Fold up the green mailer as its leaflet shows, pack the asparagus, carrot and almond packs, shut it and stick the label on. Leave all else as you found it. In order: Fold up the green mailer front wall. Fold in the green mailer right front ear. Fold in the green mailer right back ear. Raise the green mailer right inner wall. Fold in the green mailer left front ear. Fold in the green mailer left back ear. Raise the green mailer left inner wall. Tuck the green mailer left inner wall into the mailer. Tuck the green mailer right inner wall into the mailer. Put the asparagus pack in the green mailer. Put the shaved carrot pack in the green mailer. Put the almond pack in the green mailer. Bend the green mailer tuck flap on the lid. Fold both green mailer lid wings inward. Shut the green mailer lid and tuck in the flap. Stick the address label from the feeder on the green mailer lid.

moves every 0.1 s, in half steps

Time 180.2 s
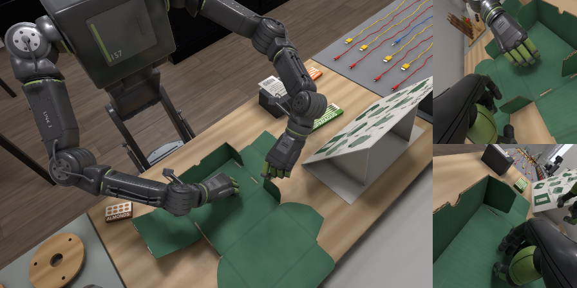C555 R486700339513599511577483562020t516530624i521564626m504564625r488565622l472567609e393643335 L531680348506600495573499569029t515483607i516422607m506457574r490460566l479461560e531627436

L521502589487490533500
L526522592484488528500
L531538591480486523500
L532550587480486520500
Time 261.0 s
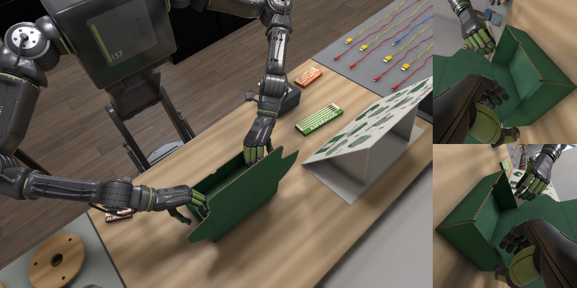C555 R467679312540584464579488560030t515525624i521570625m504570625r487571621l472573610e358623323 L520678355527586457576508565059t515490625i521415626m504417626r488419622l473413609e538620461

R442468461504498511500r500499500 L539454542507472518500m500487500r500485500
R437488460 L547470548504468515500l500496499
R450494467 L549478547505466514500l499497499
R472498481 L549488545505466514500
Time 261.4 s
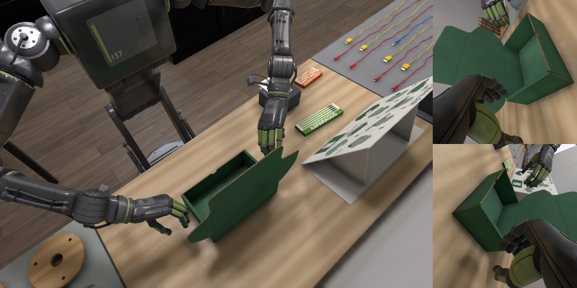C555 R455677304538586466579489560030t515524624i521569625m504570625r487570621l472573610e349619324 L531672366526591467556513582075t515499624i521408625m504408626r488408622l473407608e539615472

R492498491 L549500545505466514500
L551510546505466514500
R500500503 L551518546504468511500
L549526547504468511500
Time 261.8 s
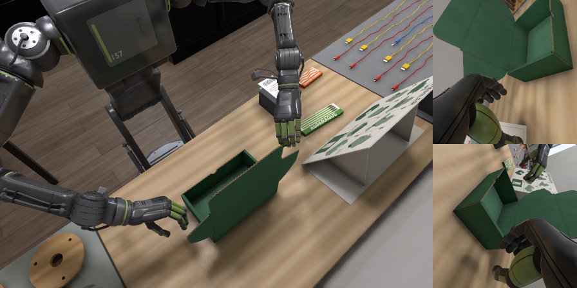C555 R455677304538586466579489560030t515524624i521569625m504570625r487570621l472573610e349619324 L542676376524594477532515594076t515499624i521408625m504408626r488408622l472406607e538612481

L551528546503466512500
L551528546505466514500
L551530546505468514500
L551530546503468512500
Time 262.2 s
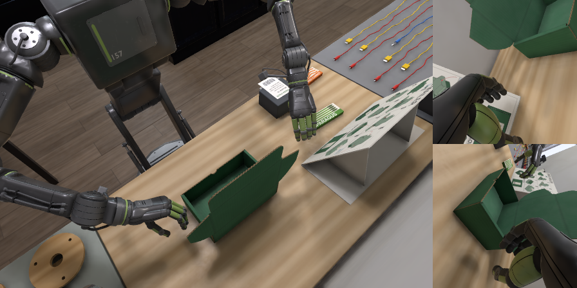C555 R454677304538586466579489560030t515524624i521569625m504570625r487570621l472573610e349619324 L553683387519597485506514599076t515499624i521408625m504408626r488408622l472406607e536611486

L551528546503466512500
L549526547505466514500
L549522547506468512500
L551518546506468512500
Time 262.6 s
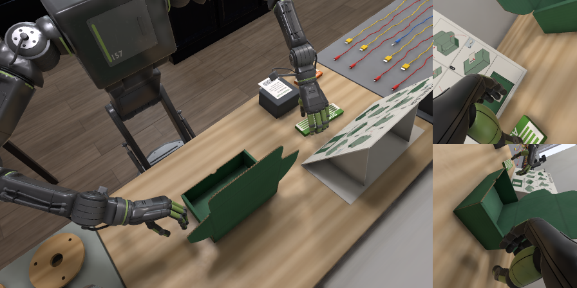C555 R455677304538586466579489560030t515524624i521569625m504570625r487570621l472573610e349619324 L565689398512599493479509597076t515499624i521408625m504408626r488408622l472406607e535610489

L551516546505466514500
L551514546503466512500
L549510545503468512500
L543508540504472511500
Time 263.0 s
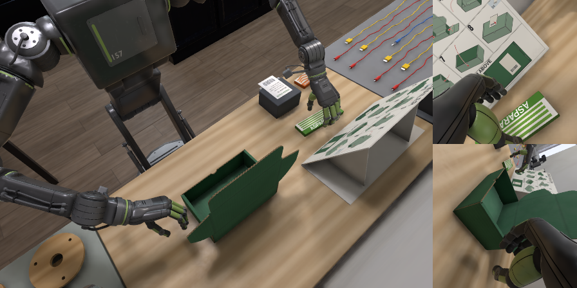C555 R455677304538586466579489560030t515524624i521569625m504570625r487570621l472573610e349619324 L576692408503600498455503589076t515499624i521408625m504408626r488408622l472406607e535610491

L533506533504478508500
L517502518502488504500
L504498505
hold
hold
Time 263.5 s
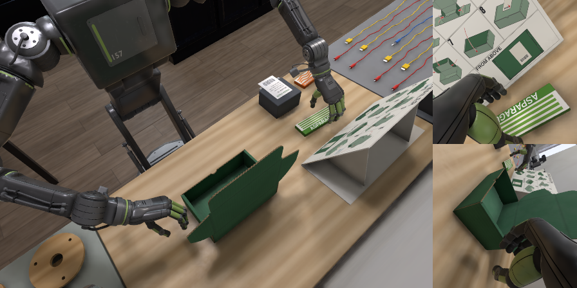C555 R455677304538586466579489560030t515524624i521569625m504570625r487570621l472573610e349619324 L579693411500600499448501585076t515499624i521408625m504408626r488408622l472406607e534610491

hold
R497498500
R496498499
L496496499
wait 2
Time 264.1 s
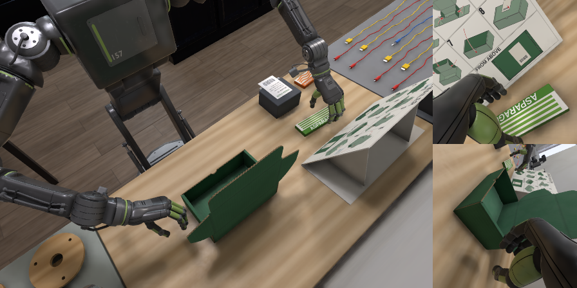C555 R454677304538586466579489560030t515524624i521569625m504570625r487570621l472573610e349619324 L579693411500600499448501585076t515499624i521408625m504408626r488408622l472406607e534609491

hold
L501514506e503500492
L501530508
L501534506
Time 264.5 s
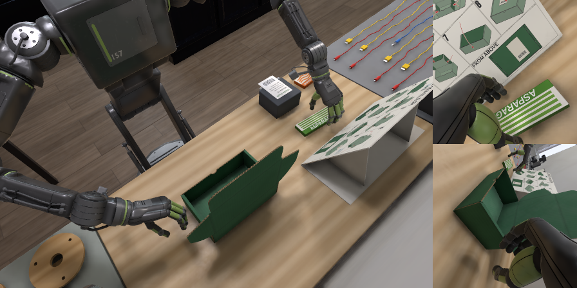C555 R454677304538586466579489560030t515524624i521569625m504570625r487570621l472573610e349619324 L579697412500600499448501586076t515499624i521408625m504408626r488408622l472406607e535610490

L498532503t500494500i500506500m500506500r500505500l500505502
L497524500t500488500i500512500m500512500r500511500l500511502
L497518500i500512500m500512500r500511500l500512501
L499508502t500489500i500512500m500512500r500512500l500511500
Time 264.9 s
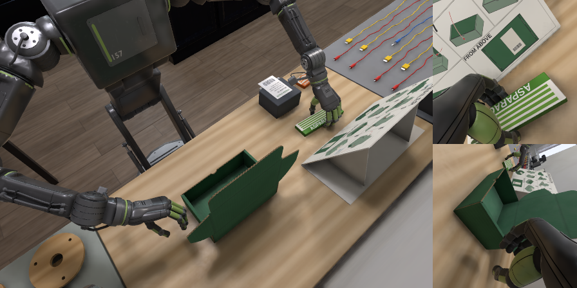C555 R454677304538586466579489560030t515524624i521569625m504570625r487570621l472573610e349619324 L579703412500600499448501585055t515490625i521419625m504419626r488418622l473418609e535613488

Lt500492500i500505500m500506500r500505500l500503499
Lt500499500i500501500m500501500r500506500l500504500
Lt500494499i500501499m501500499r500501500
Lt501489499i500504499m501501499
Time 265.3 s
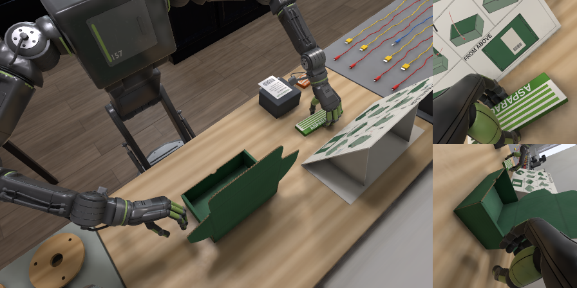C555 R454677304538586466579489560030t515524624i521569625m504570625r487570621l472573610e349619324 L579703412500600499448501585053t515489624i521422625m504421625r488422622l473423609e535613488

Lt500486499i500505499m500502499r500501499
Lt500485499i500507500m500505500l500502500
L497500500l500503500
Li500508499m500505499
hold
L497494500i500507499
L496468499
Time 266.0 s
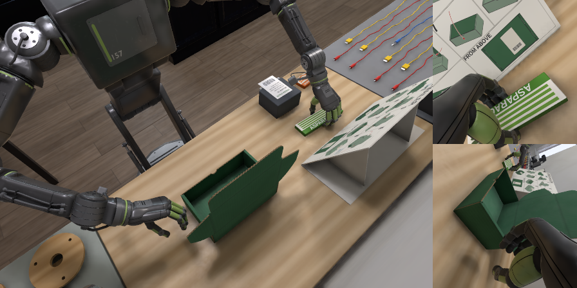C555 R454677304538586466579489560030t515524624i521569625m504570625r487570621l472573610e349619324 L579702412500600499448500586051t515488625i521422625m504422625r488422621l473426609e535613488

L491436496
L470428480
L447434457500498500500
L432448444
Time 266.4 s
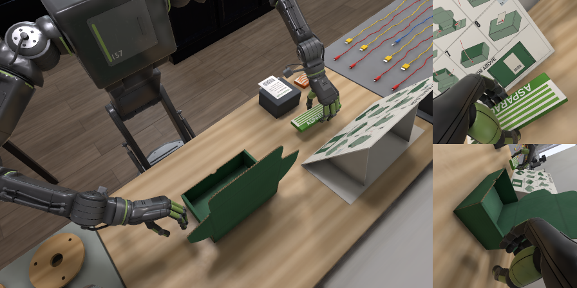C555 R454677304538586466579489560030t515524624i521569625m504570625r487570621l472573610e349619324 L571688406500600499447501585051t515488625i521422625m504422625r488422621l473426609e535608491

L428456440500496500500
L426462439
L426462439500498500500
L425462440500498500500
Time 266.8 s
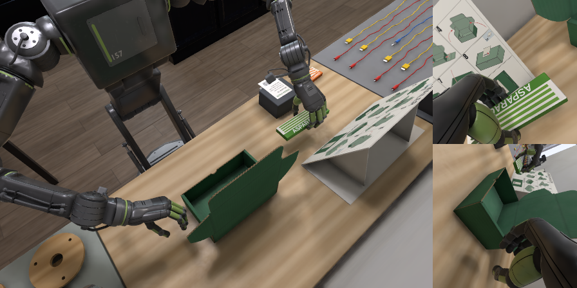C555 R454677304538586466579489560030t515524624i521569625m504570625r487570621l472573610e349619324 L555680392500600499446501584051t515488625i521422625m504422625r488422621l473426609e536611487

L423462439500498500500
L423464439500498500500e509524444
L423468439500498500500e508526436
L423476436500498500500e504532428
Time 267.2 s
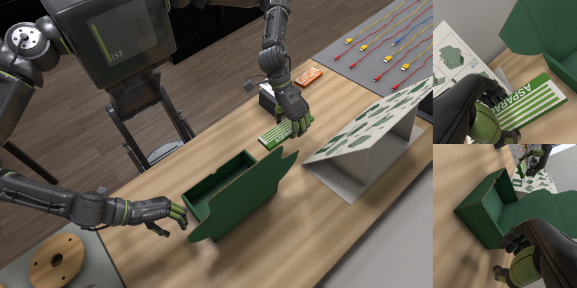C555 R454677304538586466579489560030t515524624i521569625m504570625r487570621l472573610e349619324 L539673378500600499444501583051t515488625i521422625m504422625r488422621l473426609e538616476

L421482435500498500500e500534420
L421488435500498500500
L421494435500498500500
L421500435500496500500
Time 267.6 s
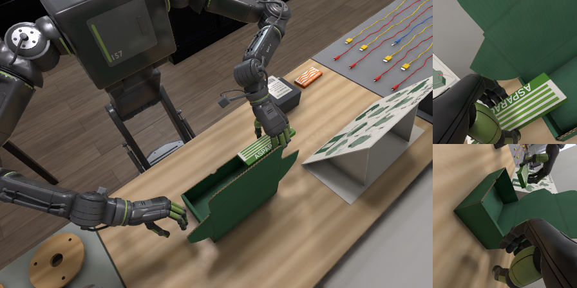C555 R454677304538586466579489560030t515524624i521569625m504570625r487570621l472573610e349619324 L521672363500600499442501582051t515488625i521422625m504422625r488422621l473426609e536624457

L423504436
L423504436500498500500
L422504438499498502500e463522409
L422504438499498502500e459516411
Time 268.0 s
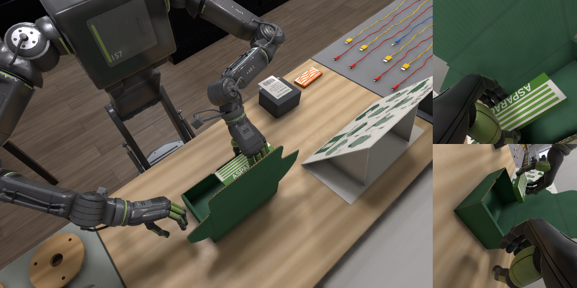C555 R454677304538586466579489560030t515524624i521569625m504570625r487570621l472573610e349619324 L504673348500600499441500581051t515488625i521422625m504422625r488422621l473426609e529631437

L424504438500498500500e452514414
L434502445498498499500e453512427
L446502459e459508444
L470500480
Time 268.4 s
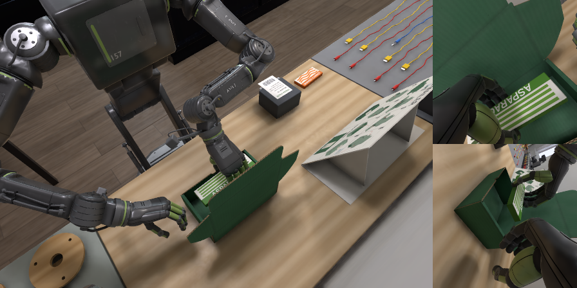C555 R454677303538586466579489560030t515524624i521569625m504570625r487570621l472573610e349619324 L490675337500600499440501580051t515488625i521422625m504422625r488422621l473426609e520634421

hold
hold
hold
Lt499486498
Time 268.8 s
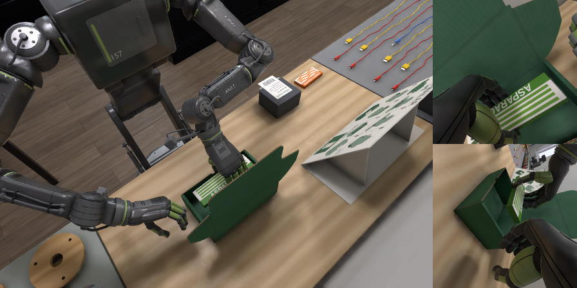C555 R454677304538586466579489560030t515524624i521569625m504570625r487570621l472573610e349619324 L490675337500600499440501580051t515488625i521422625m504422625r488422621l473426609e519634420

R499498502 L503498502500498500500
hold
L502498504
hold
hold
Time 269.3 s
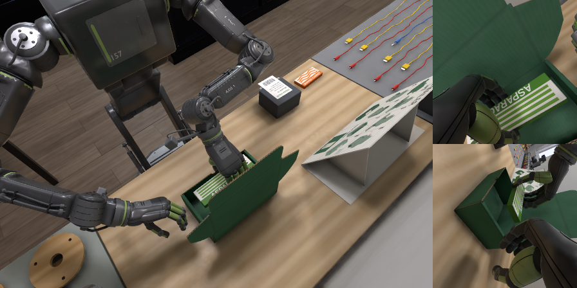C555 R454677304538586466579489560030t515524624i521569625m504570625r487570621l472573610e349619324 L491675337500600499439501579051t515488624i521422625m504422625r487422621l473426609e519634421

hold
L508524499
L516554495500502500500
L512576497
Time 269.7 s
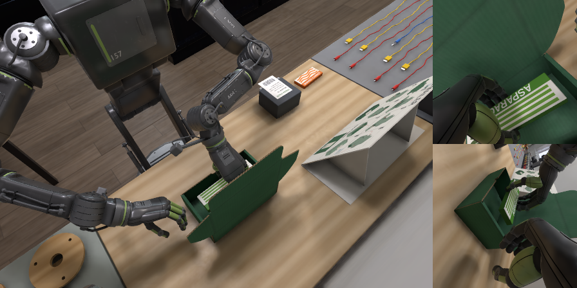C555 R454677304538586466579489560030t515524624i521569625m504570625r487570621l472573610e349619324 L493683336500600499440501580051t515488624i521422625m504422625r487422621l473426609e518636422

L506580499e486526509
L500574500e484522505
L499560502e485520504
L499542502
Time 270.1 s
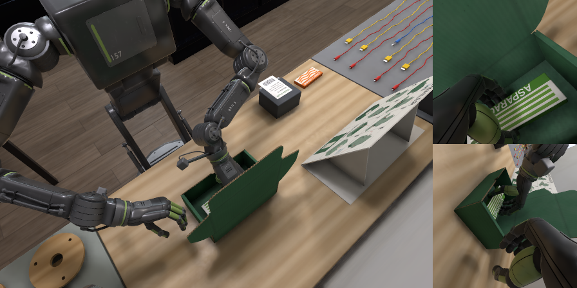C555 R454677304538586466579489560030t515524624i521569625m504570625r487570621l472573610e349619324 L493699336500600500440500580051t515488624i521422625m504422625r487422621l473426609e515641424

L500528503t500489499i500505499m500503499r500501500
L502510501t500496500i500502500m500501500
Lt500501500i500499500m500499500r500499500l500499500
L500496503t500503500i500497500m500497500r500497500l500496500
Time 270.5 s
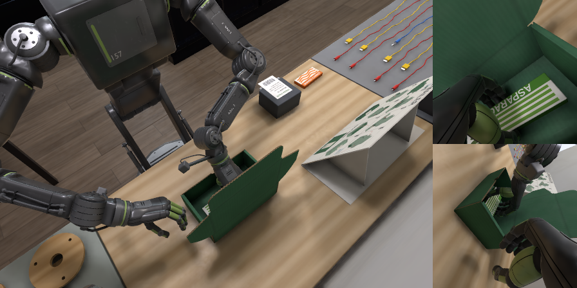C555 R454677304538586466579489560030t515524624i521569625m504570625r487570621l472573610e349619324 L493702335500600499440501580054t515490624i521421625m504421625r487421621l473425609e514643424

Lt500505500i500495500m500495500r500494500l500494500
Lt500507500i500491500m500491500r500491500l500485500
Lt500504500i500493500m500493500
hold
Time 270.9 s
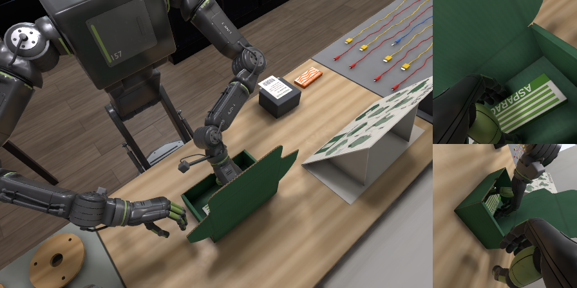C555 R454677304538586466579489560030t515524624i521569625m504570625r487570621l472573610e349619324 L493702336500600499440501580068t515495624i521413625m504412625r487412621l472410609e514643424

Lt500499500
hold
hold
L500462503
L499424504
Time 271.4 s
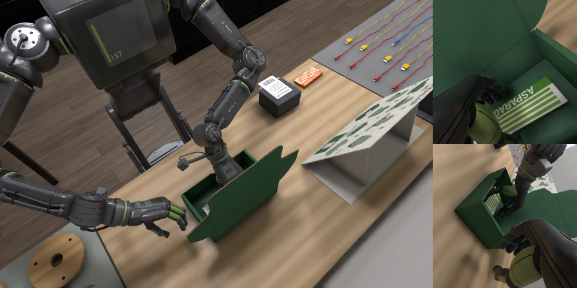C555 R454677304538586466579489560030t515524624i521569625m504570625r487570621l472573610e349619324 L493696335500600499440501580067t514494624i521412625m504412625r487412621l473411609e514642424

L503404510e526466492
L508402519t501504500i500496500m500496500r500496500l499495498e531462499
L527426548e541470531
L544458578e549482567
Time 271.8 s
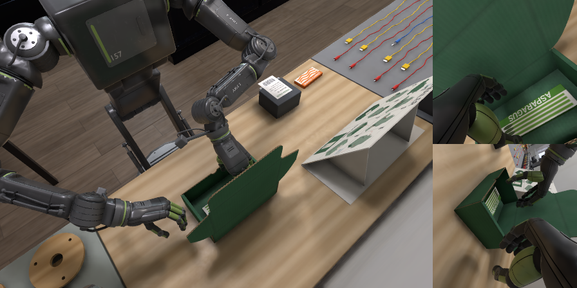C555 R454677303538586466579489560030t515524624i521569625m504570625r487570621l472573610e349619324 L497678343500600499440501580074t515498624i521409625m504409625r487408621l473410609e522635426

L553480595t500502500e551484589
L556486598i500499500r500499500
L555486597500498500500
L553488595
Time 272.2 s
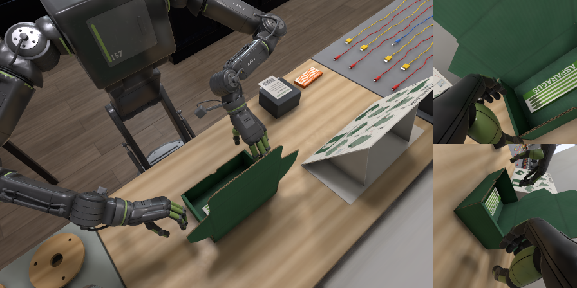C555 R454677304538586466579489560030t515524624i521569625m504570625r487570621l472573610e349619324 L509675364500600499439501579076t515499624i521408625m504408625r487407621l473410609e532631448

L553488595
L553488595e522448610
L555488597
L555488597
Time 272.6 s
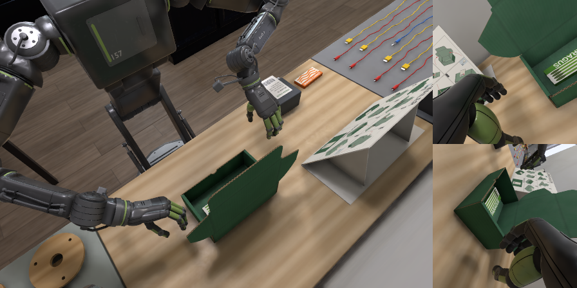C555 R454677304538586466579489560030t515524624i521569625m504570625r487570621l472573610e349619324 L521673385500600499439501579076t515499624i521408625m504408625r487407621l473410609e537620473

L553490595
L553490595
L553494595
L552500597500498500500
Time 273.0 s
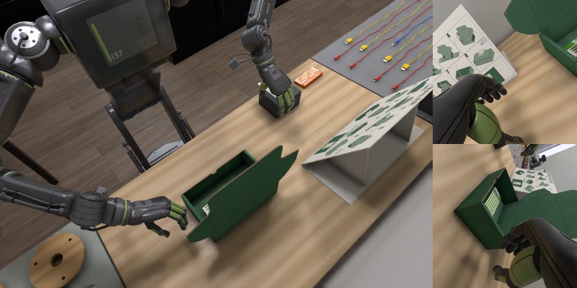C555 R454677304538586466579489560030t515524624i521569625m504570625r487570621l472573610e349619324 L533671406500600499439501579076t515499624i521408625m504408625r487407621l473410609e533603496

L552504597
L552506597
L550508596
L550512596500498500500e461440538
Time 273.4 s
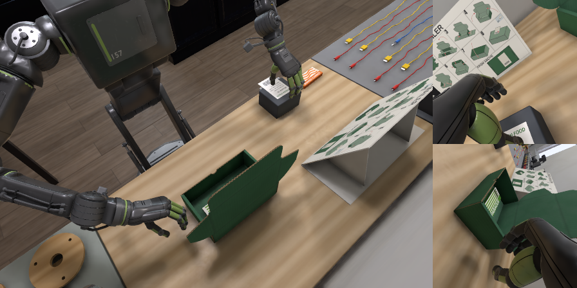C555 R454677304538586466579489560030t515524624i521569625m504570625r487570621l472573610e349619324 L545673428500600499438501579076t515499624i521408625m504408625r487407621l473410609e524584510

L550512596
L552510594500498500500
L552512594
L553516593
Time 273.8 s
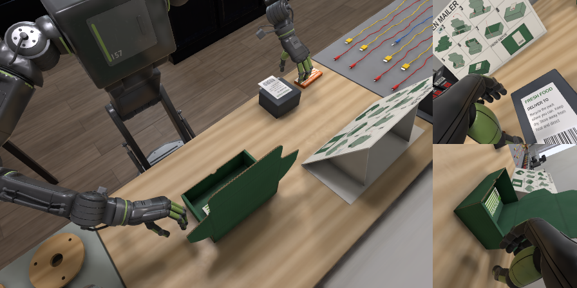C555 R454677304538586466579489560030t515524624i521569625m504570625r487570621l472573610e349619324 L557676449500600499437501578076t515499624i521408625m504408625r487407621l473410609e518574515

L558526586500498500500
L563536576
L570548560
L574556548501498498500
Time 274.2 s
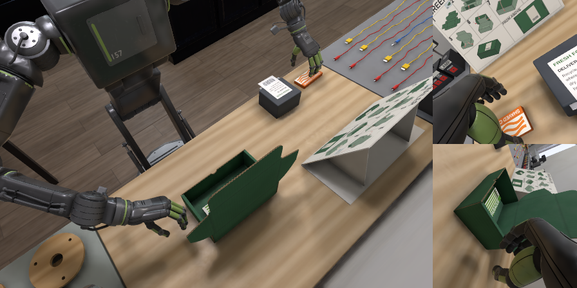C555 R454677304538586466579489560030t515524624i521569625m504570625r487570621l472573610e349619324 L572686465500600499437501578076t515499624i521408625m504408625r487407621l473410609e521576512

L565552537
L552542527
L530522513
L508504503
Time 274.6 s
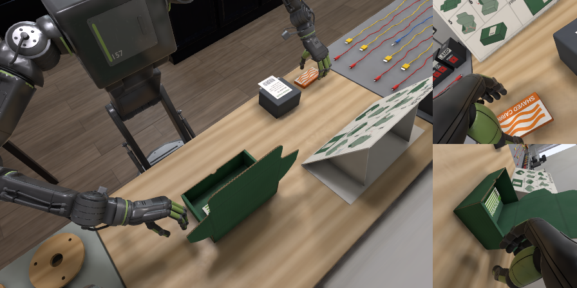C555 R454677304538586466579490560030t515524624i521569625m504570625r487570621l472573610e349619324 L581694470500600499436500577076t515499624i521408625m504408625r487407621l473410609e526586508

hold
L497496500500498500500
hold
hold
hold
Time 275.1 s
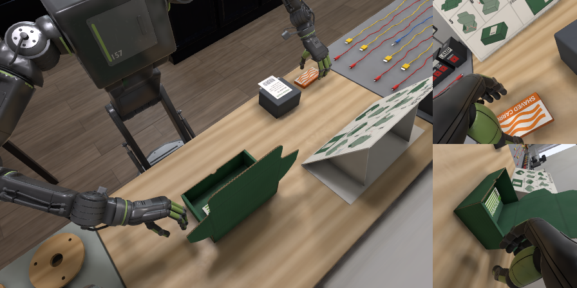C555 R454677304538586466579490560030t515524624i521569625m504570625r487570621l472573610e349619324 L581694470500600499436500577076t515499624i521408625m504408625r487407621l473410609e526586508

hold
L496494499
L494494498
hold
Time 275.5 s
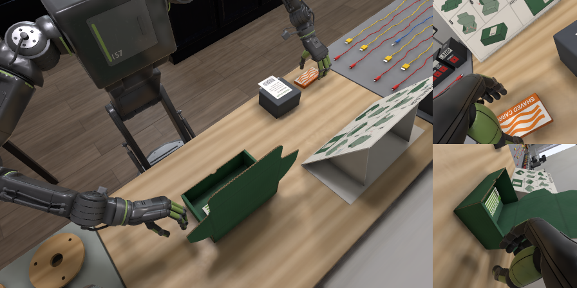C555 R454677304538586466579489560030t515524624i521569625m504570625r487570621l472573610e349619324 L581693470500600499436500577076t515499624i521408625m504408625r487407621l473410609e526586508

hold
hold
L496512505
L496528509500502500500
L495534506
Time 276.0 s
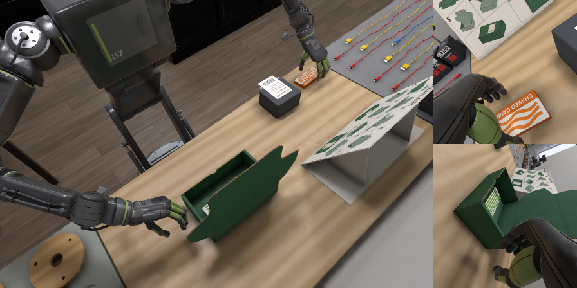C555 R454677304538586466579489560030t515524624i521569625m504570625r487570621l472573610e349619324 L581697471500600499436500577076t515499624i521408625m504408625r487407621l473410609e527588508

L496532502t500494500i500506500m500506500r500507500l500505501
L497526500t500488500i500513500m500512500r500513500l500512500
L497516500t500488500m500512500r500513500
L497508500t500488500i500512500m500512500r500511500
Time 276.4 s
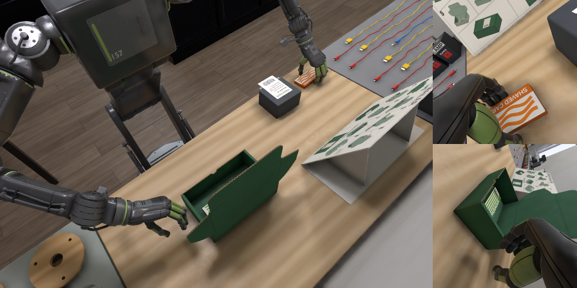C555 R454677304538586466579489560030t515524624i521569625m504570625r487570621l472573610e349619324 L580702471500600499436500577062t515495624i521419625m504417625r487418621l473421610e528593507

Lt500488500i500505500m500510500r500505500l499501499
Lt500488500i500505500m500505500r500505500l499503500
Lt500499500i500501500m501500500r500505500l500505500
Lt500494500i500503500m501500500l500504500
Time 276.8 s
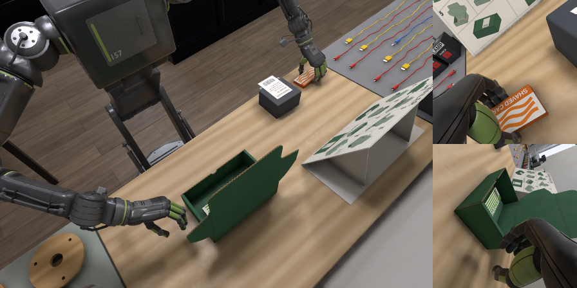C555 R454677304538586466579489560030t515524624i521569625m504570625r487570621l472573610e349619324 L580702471500600500436500577053t515492624i521424625m504424625r487424622l472424609e528593507

Lt501489499i500505499m500502499r500501500
Lt501485499i500506499r500501500
hold
Lt500484499i500507499m500504500l500502500
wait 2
R491500506502512501500t500488500i500512500m500512500r500512500l500511500 L498474499t500484499l500501500
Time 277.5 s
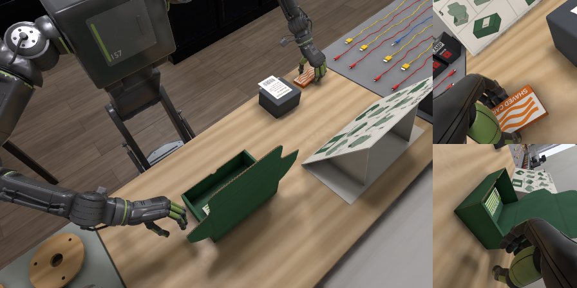C555 R454677304538586466579489560030t515524624i521569625m504570625r487570621l472573610e349619324 L580702471500600500436500577052t515492624i521425625m504425625r487425622l473428609e528593507

R479502511504524501500t500479500i500521500m500519500r500521500l500518499 L496440495
R469500514504532501500m500519500 L487418478
R465502516504534501500l501508499 L471414455498502499500
R467502517506536499500l500503499 L462416441
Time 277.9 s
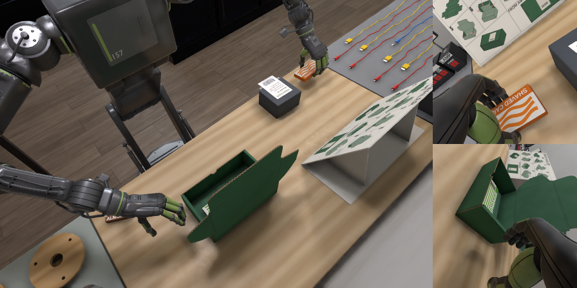C555 R448678307529587461590489541070t515505624i521589625m504589626r487590621l472591609e343616326 L578688466500600499437501577051t515491624i521425625m504424625r487425622l473428609e525580509

R470502517506536499500 L458426433500502500500
R469502514504536501500 L454440428500502500500
R469502514504538501500 L451452423500502500500
R469502514504538501500 L446466419500502500500
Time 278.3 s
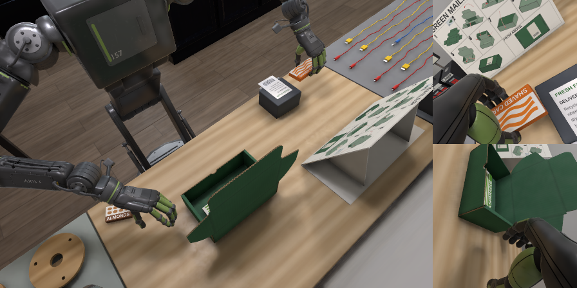C555 R441679310517589458598488514072t515503624i521590625m504590626r487591621l473589609e336620331 L568674450500600499438501578051t515490624i521425625m504424625r487425622l473428609e523568506

R469502514504536501500 L443480417i499508499m500504499r501503499
R468502513506536499500 L441490415
R468502513506538499500 L440496414499502502500e521530486
R469502514504536501500 L440498414e524548488
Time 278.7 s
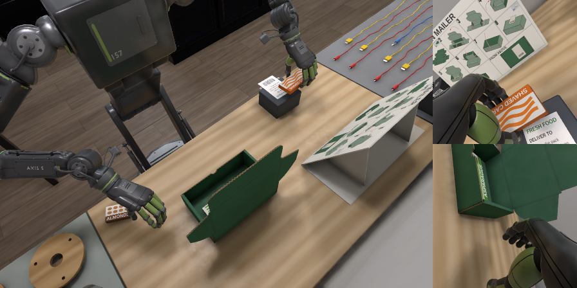C555 R434680313505591458598487485072t515503624i521590625m504590626r487591621l473589609e332624335 L555672431500600499438500579051t515491624i521425625m504425625r488425621l473428609e526571503

R471502515504536501500 L441500415e524576495
R469502514504536501500 L443500417498500499500
R469502514504534501500 L444500422
R471502515506534502500 L445498423e487690490
